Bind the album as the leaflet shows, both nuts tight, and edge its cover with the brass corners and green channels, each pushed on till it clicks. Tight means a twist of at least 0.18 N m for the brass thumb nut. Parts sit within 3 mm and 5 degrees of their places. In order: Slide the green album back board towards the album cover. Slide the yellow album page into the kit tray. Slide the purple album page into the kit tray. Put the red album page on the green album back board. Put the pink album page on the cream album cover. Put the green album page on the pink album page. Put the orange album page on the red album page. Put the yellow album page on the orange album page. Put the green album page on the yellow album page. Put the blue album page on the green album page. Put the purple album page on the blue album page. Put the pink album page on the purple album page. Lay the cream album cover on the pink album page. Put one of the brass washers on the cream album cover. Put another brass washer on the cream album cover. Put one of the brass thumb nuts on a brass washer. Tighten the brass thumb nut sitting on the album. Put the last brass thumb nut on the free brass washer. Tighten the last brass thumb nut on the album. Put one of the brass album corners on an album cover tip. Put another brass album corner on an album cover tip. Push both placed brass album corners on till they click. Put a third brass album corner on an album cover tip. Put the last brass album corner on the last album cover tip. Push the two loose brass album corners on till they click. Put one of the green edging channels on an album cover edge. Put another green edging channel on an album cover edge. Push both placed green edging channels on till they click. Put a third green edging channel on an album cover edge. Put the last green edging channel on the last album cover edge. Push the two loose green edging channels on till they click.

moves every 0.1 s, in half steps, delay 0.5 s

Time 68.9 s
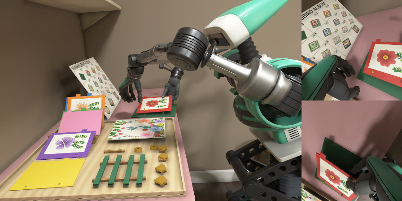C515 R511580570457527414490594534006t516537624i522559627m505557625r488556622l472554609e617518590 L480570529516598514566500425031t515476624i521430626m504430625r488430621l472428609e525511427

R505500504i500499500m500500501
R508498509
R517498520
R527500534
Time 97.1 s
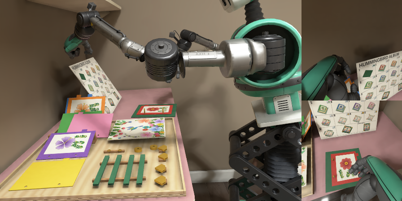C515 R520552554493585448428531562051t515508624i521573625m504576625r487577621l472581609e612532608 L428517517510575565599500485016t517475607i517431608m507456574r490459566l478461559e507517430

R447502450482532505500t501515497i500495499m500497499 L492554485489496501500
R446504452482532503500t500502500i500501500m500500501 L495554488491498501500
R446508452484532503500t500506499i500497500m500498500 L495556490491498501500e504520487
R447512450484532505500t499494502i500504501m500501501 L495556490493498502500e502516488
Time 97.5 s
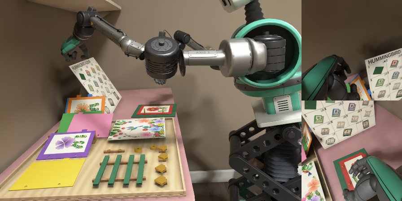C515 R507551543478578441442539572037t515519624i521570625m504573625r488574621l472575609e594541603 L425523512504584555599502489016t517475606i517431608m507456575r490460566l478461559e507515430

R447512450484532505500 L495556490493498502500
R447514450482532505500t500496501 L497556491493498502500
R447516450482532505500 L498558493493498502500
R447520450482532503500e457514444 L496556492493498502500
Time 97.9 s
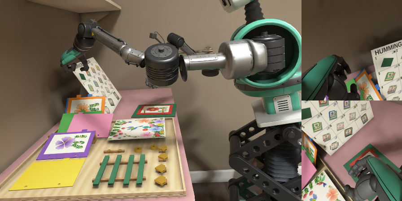C515 R493552531460568439462548579031t515525623i521570625m504572625r488573621l472575609e577548592 L423536508502588548600503491016t517475606i517431608m507456575r490460566l478461559e507521427

R445522447484532503500e459510443 L496556492494498500500
R445522447484532505500e462512440 L496556492496498501500
R447524450482532505500e467512437 L496556492495498503500
R452524453484530503500 L496554492493498502500
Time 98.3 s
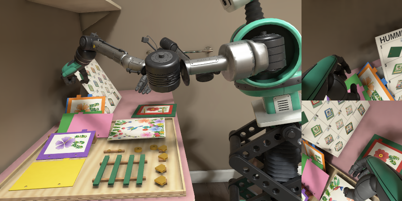C515 R481555520444559442479558579036t515521625i521572625m504572625r488573621l472575609e566553581 L422549506500590543600504492016t517475606i517431608m507456575r490460566l478461559e508525425

R470514470491518503500 L497532495
hold
hold
hold
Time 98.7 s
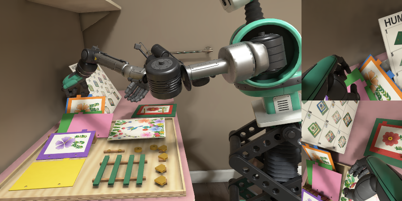C515 R468560510430551450495567574036t515521625i521572625m504572625r488573621l472575609e558555568 L421561504498592539600504493016t517475606i517431608m507456575r490460566l478461559e508530424

hold
hold
L499526525496498499500
L496552547493496496500
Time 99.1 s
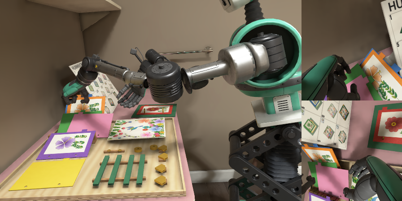C515 R464561506425548453500570571036t515521625i521572625m504572625r488573621l472575609e555556563 L421565504498593538600505494016t517475606i517431608m507456575r490460566l478461559e509531424

L497560549495496496500
L496550532496496499500
L499536516
L500520506
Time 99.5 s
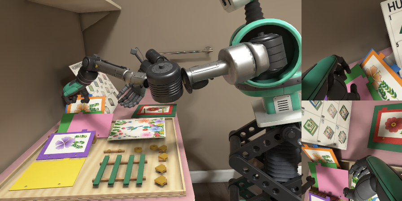C515 R464561506425548453500570571036t515521625i521572625m504572625r488573621l472575609e556556563 L421567505498593537600504494016t517475606i517431608m507456575r490460566l478461559e508532427

L501510503
hold
R500500500
hold
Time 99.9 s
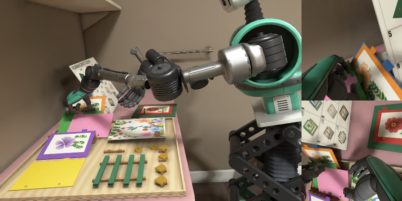C515 R464561506426548453500570571036t515521625i521572625m504572625r488573621l472575609e556556563 L420578513499594534600502496016t517475606i517431608m507456575r490460566l478461559e509534437

Lt500497500i500503500
Lt500495500i500505500
hold
Li501505500
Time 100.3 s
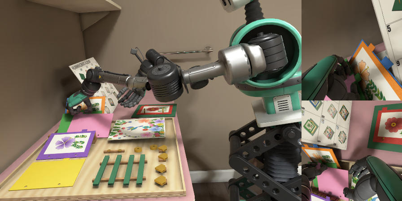C515 R464561506425548453500570571036t515521625i521572625m504572625r488573621l472575609e556556563 L420580513499594534600502497016t517475606i517431608m507456575r490460566l478461559e509534438

Li501505500
Lt500499500i501505500
Lt500498500i500501500
Lt500497500i499499500
Lt500496500
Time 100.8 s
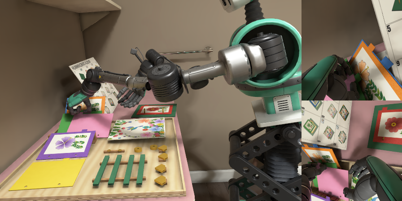C515 R464561506426548453500570571036t515521625i521572625m504572625r488573621l472575609e556556563 L420579513499594534600502497010t517471607i517435608m507456575r490460566l478461559e509534438

Lt500496500i500499500
hold
Lt500497500
hold
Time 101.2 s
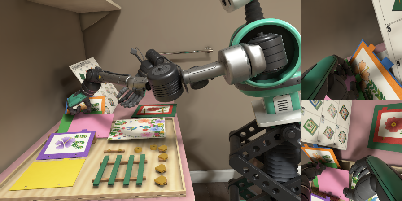C515 R464561506426548453500570571036t515521625i521572625m504572625r488573621l472575609e556556563 L420579513499594534600502497005t517468607i518439608m507456575r490460566l478461559e509534438

hold
Lt500499500
Lt500499500
Lt500498500
hold
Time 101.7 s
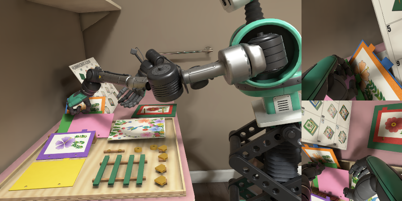C515 R464561506426548453500570571036t515521625i521572625m504572625r488573621l472575609e556556563 L420579513499594534600502497001t517463607i518438608m507456575r490460566l478461559e509534438

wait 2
Lt500497500
hold
Lt500497500
Lt500500498i500503498m500500499
Lt501493494i502510495m500500497r500500498l501499499
Lt500499500i500505500m499500500r499500500l500500501
Li500503502r500500501l500500501
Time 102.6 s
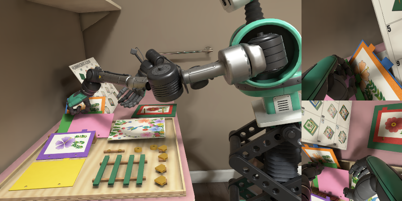C515 R464561506426548453500570571036t515521625i521572625m504572625r488573621l472575609e556556563 L420579513499594534600502497000t517459607i518438608m507456575r490460566l478461559e509534438

Li500503502m500500502r500500501l500500501
Li501505500
Li501505499
Lt500496498i500503498m500500497r500500497l501500498
